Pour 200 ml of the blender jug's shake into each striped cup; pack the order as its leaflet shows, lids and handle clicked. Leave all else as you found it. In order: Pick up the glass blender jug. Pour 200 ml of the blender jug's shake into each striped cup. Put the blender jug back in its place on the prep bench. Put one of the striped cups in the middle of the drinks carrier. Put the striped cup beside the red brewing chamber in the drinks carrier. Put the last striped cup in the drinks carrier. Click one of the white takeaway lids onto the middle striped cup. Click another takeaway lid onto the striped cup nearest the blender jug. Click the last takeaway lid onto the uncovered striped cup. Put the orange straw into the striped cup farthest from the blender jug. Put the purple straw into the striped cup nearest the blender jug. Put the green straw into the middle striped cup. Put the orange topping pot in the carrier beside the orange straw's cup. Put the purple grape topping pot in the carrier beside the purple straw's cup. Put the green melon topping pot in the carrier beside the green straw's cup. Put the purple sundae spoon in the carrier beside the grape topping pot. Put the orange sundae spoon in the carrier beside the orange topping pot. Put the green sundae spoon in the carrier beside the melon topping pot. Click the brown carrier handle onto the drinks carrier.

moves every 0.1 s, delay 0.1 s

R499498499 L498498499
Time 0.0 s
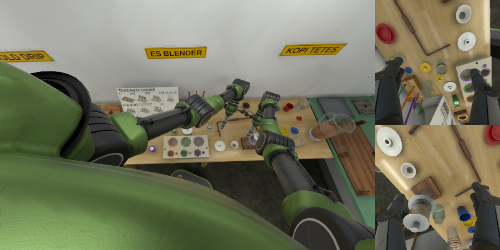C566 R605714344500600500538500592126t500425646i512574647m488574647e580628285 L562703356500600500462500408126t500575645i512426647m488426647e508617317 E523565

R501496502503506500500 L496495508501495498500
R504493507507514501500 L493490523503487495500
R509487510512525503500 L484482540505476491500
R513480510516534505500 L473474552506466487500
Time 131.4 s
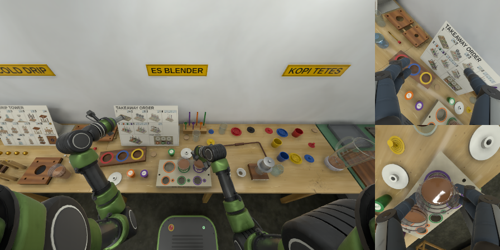C552 R518699334500600500571500430065t500458645i512539646m488539646e556659241 L408633354475573563576475559105t500562646i512439647m488440647e438658255 E500552

hold
hold
hold
Rt500504500i500496500m500496500 L486507495499494497500
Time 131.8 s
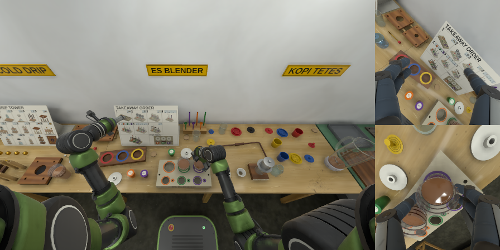C552 R518700334500600500571500430065t500458645i512539646m488539646e556659240 L408633354475573563576475559105t500562646i512439647m488440647e438658255 E500552

Rt500501500i500499500m500499500 L471515490497488494500
R500498499t500498500i500502500m500502500 L453524485495482490500
Rt500497500i500503500m500503500 L443528483494478488500
R500497499t500497500i500504500m500504500 L438531481493476487500
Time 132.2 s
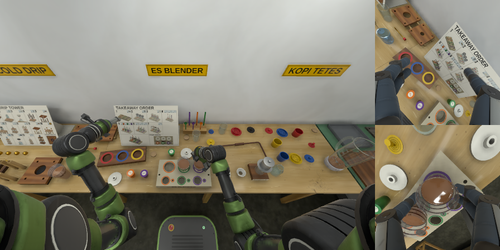C552 R518700334500600500571500430068t500456645i512541646m488541646e556659240 L398639351473578557565472570105t500562646i512439647m488440647e437658254 E500552

R500495500t500493500i500509500m500508500 L436532481493475487500
R501483500t500492500i500509500m500509500 L436532480493474488500
R505470501501500499500t500494500 L435532481493474488500
R518457503505500498500i500504500 L436533481493474488500
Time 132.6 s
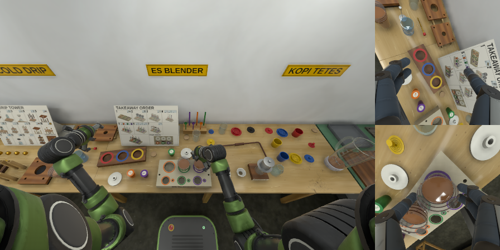C552 R518697335500600500571500430083t500449645i512549647m488549647e556659242 L375651345471586541537470588105t500562646i512439647m488440647e433657255 E500552

R533451507509500496500m500502500 L435532481493475487500
R546450510512500495500 L436532480493475487500
R554452512514500494500 L435531480493475487500
R558454513515500493500 L436532481492474488500
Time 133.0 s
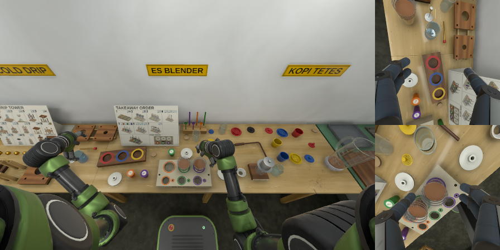C552 R530680338504599511571505430087t500447645i512551647m488551647e556659241 L353662338476594526504474597105t500562646i512439647m488440647e424655259 E500552

R559455514516499492500 L435532481492474488500
R559455514516499492500 L435532481493474488500
R559456514516499493500 L435532481493475487500
R559456514516500493500 L437531481493476488500
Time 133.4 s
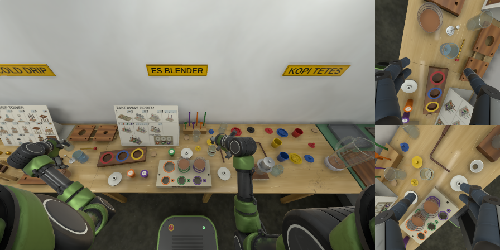C552 R550665343512595529573512432087t500447645i512551647m488551647e555659242 L330674331486598511471485595105t500562646i512439647m488440647e410650265 E500552

R559456514516500493500 L440529482493477489500
R559455514516500493500 L451524485495481491500
R559456514516500493500 L464517489496485494500
R558457514516500493500 L480509493498492497500
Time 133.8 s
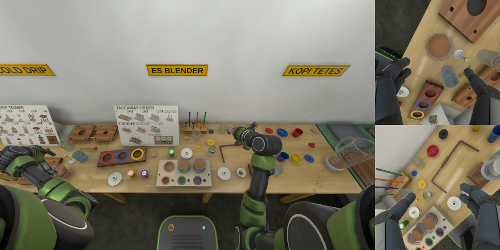C552 R570649349518586547574519436087t500447645i512551647m488551647e557659248 L311685325498600502447498585105t500562646i512439647m488440647e396641269 E500552

R555460513515500493500 L492503497499496499500
R546467510513500494500
R535475507510500496500
R520486504
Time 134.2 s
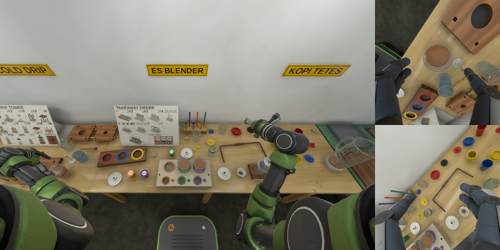C552 R588636354524576561576524440087t500447645i512551647m488551647e561658254 L307686324500600500442500581105t500562646i512439647m488440647e394639270 E500552

R509493501
hold
hold
hold
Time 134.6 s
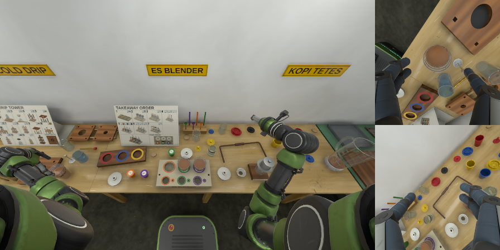C552 R591633355525573563576525441087t500447645i512551647m488551647e562658255 L307686324500600500442500581105t500562646i512439647m488440647e394639270 E500552

hold
R501500499
L502498500
R501501499
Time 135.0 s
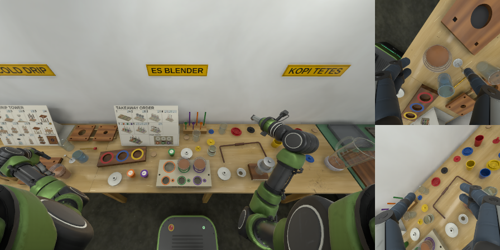C552 R591633355525573563576525440087t500447645i512551647m488551647e562658255 L307686324500600500442500582105t500562646i512439647m488440647e394639270 E500552

hold
hold
hold
Rt500505500i500496500m500496500 L500507499t500497500i500504500m500503500
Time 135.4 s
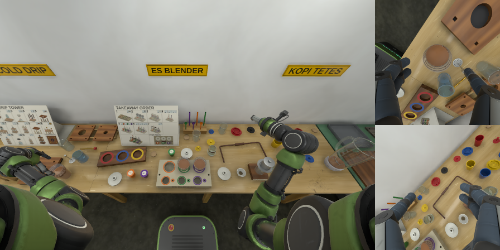C552 R591634355525573563576525440087t500447645i512551647m488551647e562658255 L308686324500600500442500582105t500562646i512439647m488440647e394639270 E500552

Rt500513500i500488500m500488500 L499517499t500496500m500504500
Ri500488500m500488500 L499526499t500496500i500505500m500504500
Rt500512500i500488500m500488500 L499529499t500496500i500505500m500504500
Rt500502500i500498500m500498500 L500527499t500496500i500505500m500504500
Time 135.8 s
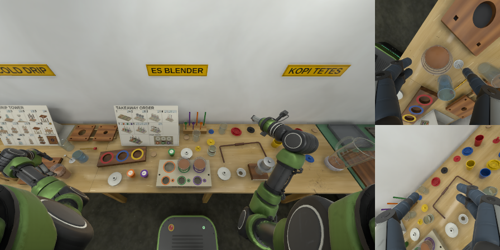C552 R591634355525573563576525440066t500458645i512541647m488541647e562658255 L307692324500600500442500582098t500558646i512443647m488443647e394639270 E500552

Rt500506500i500496500m500496500 L501523499t500496500i500505500m500504500
Rt500501500i500499500m500499500 L501517499t500496500i500505500m500505500
Rt500504500i500497500m500497500 L501511499t500496500i500505500m500505500
Ri500497500m500497500 L501505499t500496500i500505500m500505500
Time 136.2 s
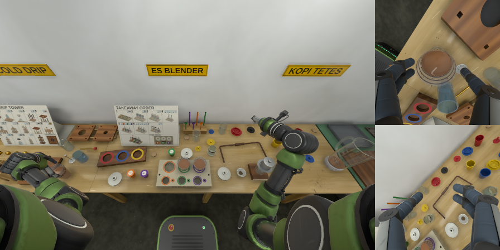C552 R591634355525573563576525440057t500463645i512538647m488537647e562658255 L307701324500600500442500582088t500554646i512449647m488448647e393639270 E500552

Rt500503500i500498500m500498500 Lt500496500i500505500m500505500
Rt500506499i500495499m500495499 L501500499t500495500i500505500m500505500
Rt500502500i500499500m500499500 Li500505500m500505500
Rt500499500i500499500m500499500 Lt500495500i500505500m500505500
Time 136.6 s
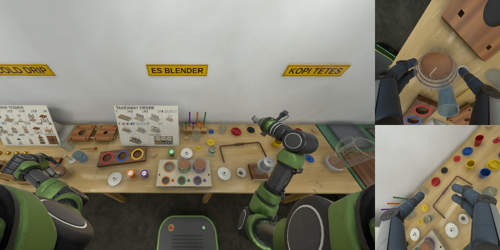C552 R591634355525573563576525440050t500467645i512534646m488534646e562658255 L307702324500600500442500582077t500549646i512455647m488454647e393639270 E500552

Lt500495500i500505500m500505500
Lt500495500i500499500m500505500
Lt500495500i500499500m500505500
Lt500499500i500501500m500501500
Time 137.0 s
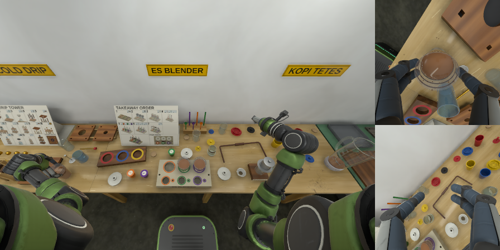C552 R591634355525573563576525440052t500465645i512534646m488534646e562658255 L307702324500600500442500582069t500544646i512457647m488458647e393639270 E500552

Lt500497500i500505500m500503500
Lt500493499i500508499m500506499
Lt500491499m500508499
hold
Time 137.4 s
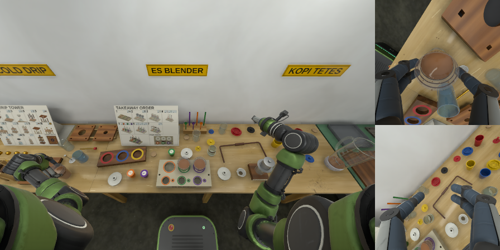C552 R591634355525573563576525440052t500465645i512534646m488534646e562658255 L307702324500600500442500582067t500543645i512458646m488459646e393639270 E500552

L501495499t500491499i500508499m500509499
L502480499i500508500
L505464500500502501500
L522454501500506501500
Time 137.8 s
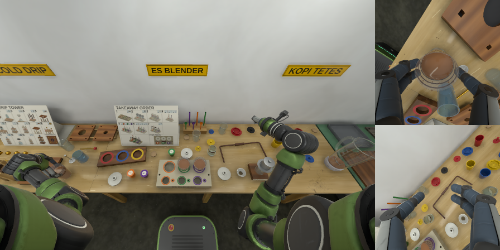C552 R591634355525573563576525440052t500465645i512534646m488534646e562658255 L307699324500600500442500582065t500542645i512459646m488460646e394640269 E500552

L542455502500510500500
L562466503500514500500
L573477503500517500500
L579486503500519499500
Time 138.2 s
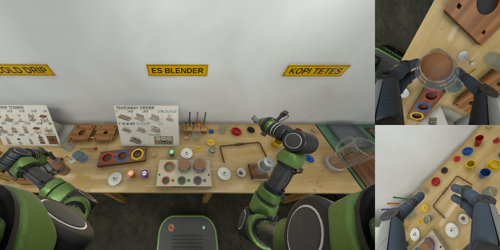C552 R591634355525573563576525440052t500465645i512534646m488534646e562658255 L321685325499600500452499588065t500542645i512460647m488460646e406647266 E500552

L580490504500520499500
L580492507500520499500
L579493509500519499500
L579494512500519499500
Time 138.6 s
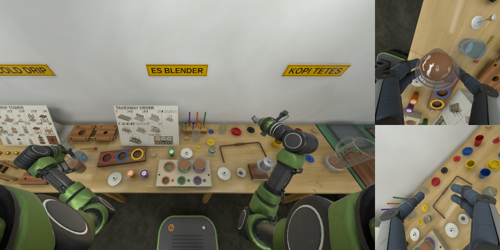C552 R591634355525573563576525440052t500465645i512534646m488534646e562658255 L348682327499600500474499596065t500542645i512460647m488460646e421654261 E500552

L579495515500519499500
L579497516500519499500
L579499515500519499500
L579500512500519499500
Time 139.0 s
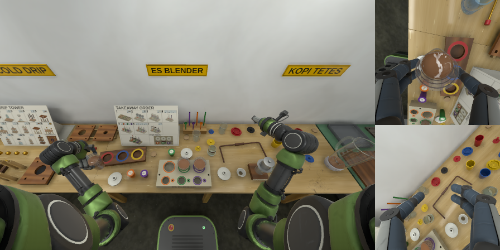C552 R591634355525573563576525440052t500465645i512534646m488534646e562658255 L375681333499600500496500600065t500542645i512460647m488460646e433657256 E500552

L579500510500519499500
L579501508500519499500
L580502505500519499500
L580503502500519499500
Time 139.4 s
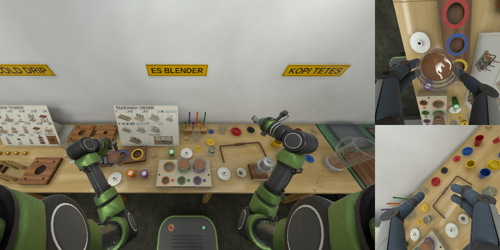C552 R591634355525573563576525440052t500465645i512534646m488534646e561658255 L402681336499600500518500598065t500542645i512460647m488460646e441659250 E500552

L580503498500520499500
L579504494500520499500
L579504491500520499500
L578506491500520499500
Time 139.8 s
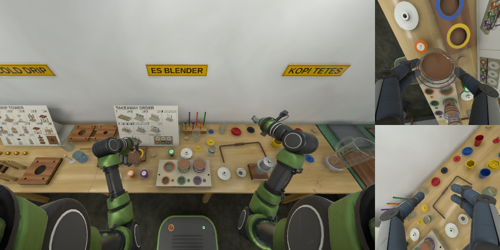C552 R591634355525573563576525440052t500465645i512534646m488534646e561658255 L425682336499600500538500593065t500542645i512460647m488460646e444659244 E500552

L578506493500520499500
R500499499 L577508497500519499500
L573507501500518499500
L561506502500515499500
